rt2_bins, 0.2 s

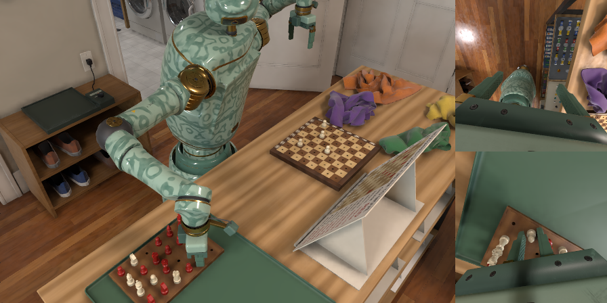R 390 -625 808, 0 0 -100, 50 -87 0, 23. L 263 428 947, 1 0 -100, 89 -46 1, 110. Base. Camera 742 -1084 1630, -38 67 -64, 88 47 -3

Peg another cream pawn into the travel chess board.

0 128 128 128 128 128 128 254 128 128 128 128 128 128 0 128 128 128
